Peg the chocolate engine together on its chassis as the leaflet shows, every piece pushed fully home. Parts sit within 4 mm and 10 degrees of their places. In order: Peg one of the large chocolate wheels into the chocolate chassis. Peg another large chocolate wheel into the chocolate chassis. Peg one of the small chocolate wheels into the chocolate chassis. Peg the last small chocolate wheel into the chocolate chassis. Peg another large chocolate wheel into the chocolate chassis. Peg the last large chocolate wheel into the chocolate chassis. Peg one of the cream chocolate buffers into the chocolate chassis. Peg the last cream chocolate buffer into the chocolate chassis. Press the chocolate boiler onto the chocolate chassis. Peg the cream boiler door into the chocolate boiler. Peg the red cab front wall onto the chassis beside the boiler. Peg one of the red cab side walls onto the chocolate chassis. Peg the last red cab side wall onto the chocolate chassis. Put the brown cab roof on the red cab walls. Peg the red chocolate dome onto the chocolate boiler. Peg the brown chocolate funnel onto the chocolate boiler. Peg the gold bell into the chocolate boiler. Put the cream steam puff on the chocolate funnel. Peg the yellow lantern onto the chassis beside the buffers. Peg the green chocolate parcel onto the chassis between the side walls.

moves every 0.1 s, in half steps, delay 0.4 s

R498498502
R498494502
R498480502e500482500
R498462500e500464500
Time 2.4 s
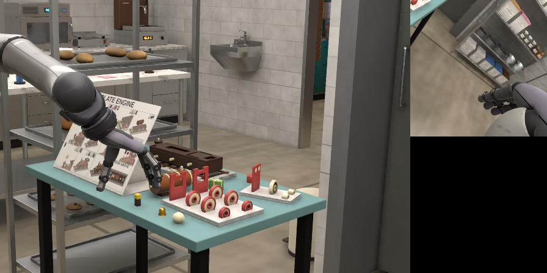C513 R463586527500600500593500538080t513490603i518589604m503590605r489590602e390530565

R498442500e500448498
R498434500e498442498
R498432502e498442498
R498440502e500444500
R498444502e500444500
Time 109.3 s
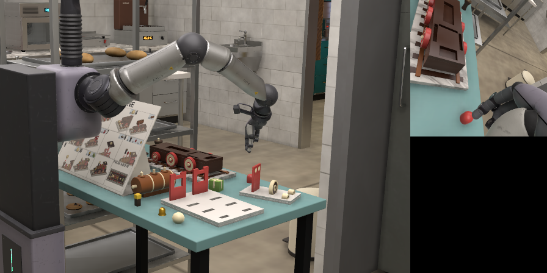C513 R540619729489599491502509600019t513517604i513561605m505537563r491533555e489538681

R551580440502536489500
R526574468500522492500
R511560485499514494500
R503538495499506496500
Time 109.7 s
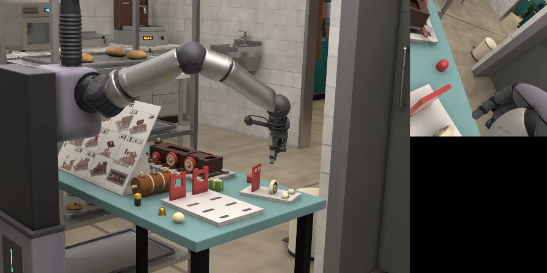C513 R557624710495600500536502593019t513517604i513561605m505537563r491533555e490546672

hold
hold
hold
hold
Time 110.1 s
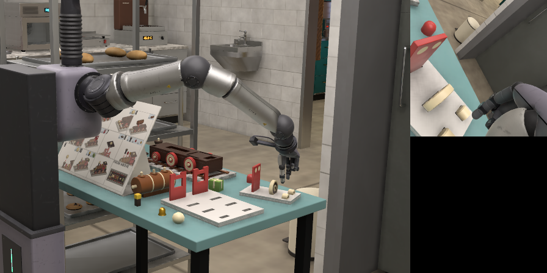C513 R562636704499600500548500588019t513517604i513561605m505537563r491533555e492553671

hold
hold
hold
hold
R496498503
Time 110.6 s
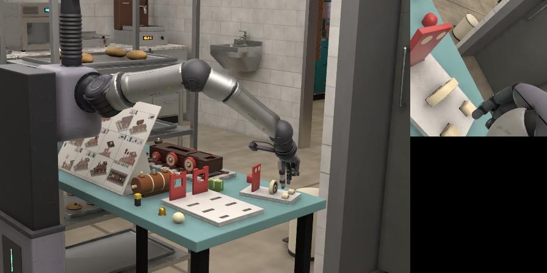C513 R562638704500600500548500588019t513517604i513561605m505537563r491533555e492553670

hold
R498498502
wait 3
R498514500500502502500
R500530500
R500542500
R500542500t500501500
R500536500t500505499i500495499m500500499r500501499
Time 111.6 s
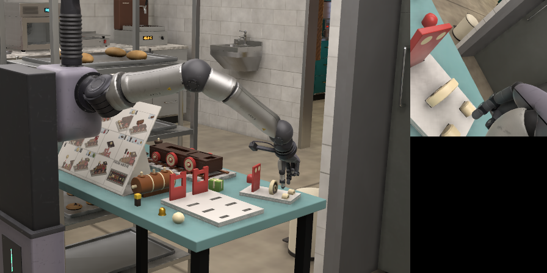C513 R562639705500600500549500587019t513517604i513561605m505537563r491533555e493554671

R498526500t500502500i500498500m499500500r500501500
R498516500t500504500i500497500m500500499
Rt500498500i500501500m500500501r500500501
Rt500499500
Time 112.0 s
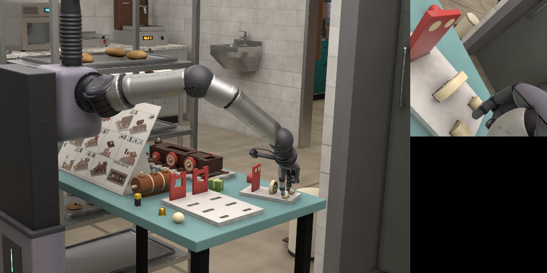C513 R563645705499600500549500587017t513518604i513560605m505537562r491533555e494559672

R498500500t500503500i500497500
Rt500509500i500492500
Rt500502500i500498500m500500499
Rt500506499i500494499m500500497r500500498
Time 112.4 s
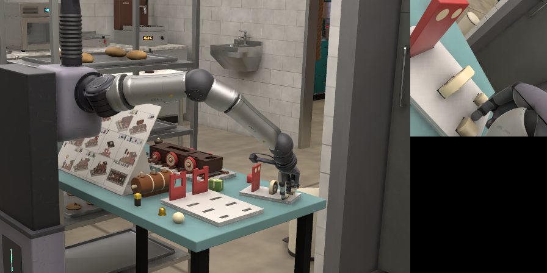C513 R563647705499600500549500587016t513519604i513559605m505536563r491534555e495560672

Rt501506498i501494498
Rm500500497r500500497
Rt500505499m500500497
Rr500500498
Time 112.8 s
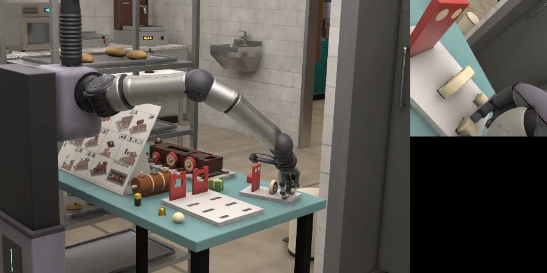C513 R563647705499600500549500587008t513525604i513554605m505537561r491534555e495560672

Rm500500497r500500498
Rr500500498
hold
Rm500501498r500501498
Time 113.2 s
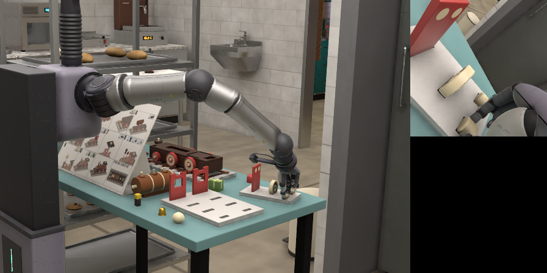C513 R563647705499600500549500587007t513526604i513553604m505537558r492534552e495560672

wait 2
Re498508490
Re495518476
Re494524471
R498500500e494528469
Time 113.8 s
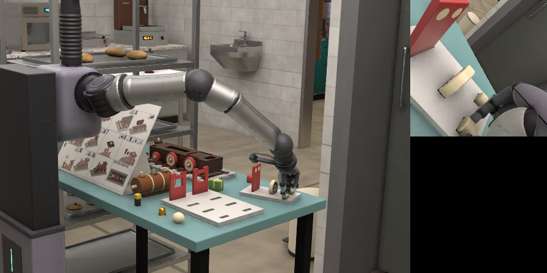C513 R563647705499600500549500587007t513526604i513553604m505538554r491535549e495560672

Re492528469
Re492532469
Re492530473
Re493532475
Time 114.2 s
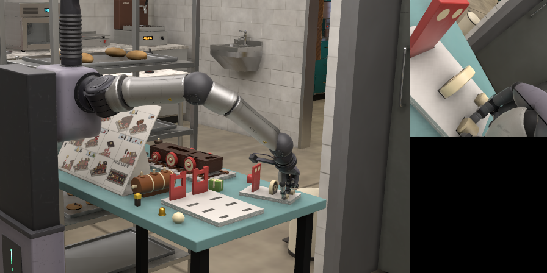C513 R563647705499600500549500587007t513525604i513553604m505538554r491535549e494563668

Re491528477
Re491530477
R498492500
R498480500
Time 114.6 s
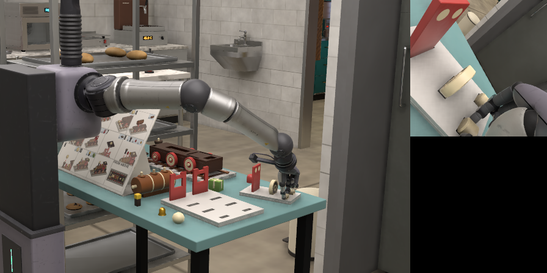C513 R563647705499600500549500587007t512525604i513553604m505538554r491535549e492567664

R498458500
R498432502t501505499r500501499
R498400500e481484469
R498366500500502502500t502505499
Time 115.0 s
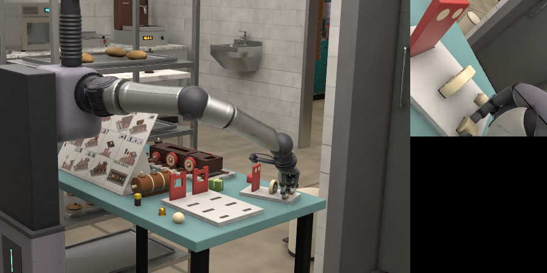C513 R563646704499600500549500587006t513526604i513553604m505538554r491535549e491571661

R496340503500504500500
R493326507500504500500
R486326521500506500500
R477334546
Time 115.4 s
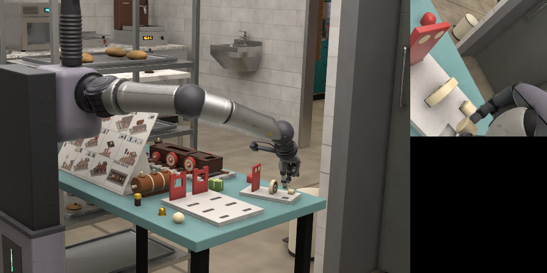C513 R563633705499600501549500587006t513526604i513553604m505538554r491536548e488568656

R463356579500506500500
R450386613498506500500
R439422637498506500500e511454534
R432456653500506500500
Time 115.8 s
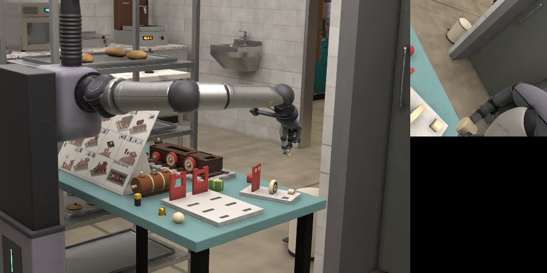C513 R561606708499600501551500586006t514526604i513553604m505538554r491536548e486563653

R427478662500506500500
R424492667502506500500t499505499
R424496667502506498500
R422500667502508500500
